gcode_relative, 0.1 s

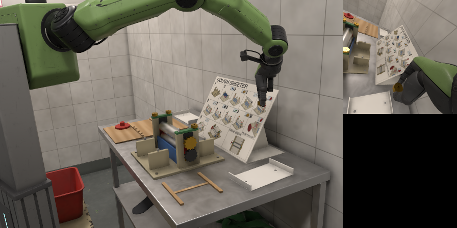R 496 -520 271, 0 0 -100, 82 57 0, 10, tips 15 29 124, 15 63 125, 6 46 62, -10 43 56. Base. Camera -405 -982 533, 69 67 -28, 68 -73 -6

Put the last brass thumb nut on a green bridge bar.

G91 G1 X-2.3 Y11.6 Z-4.4 A0.0 B0.0 C2.0 S0.0
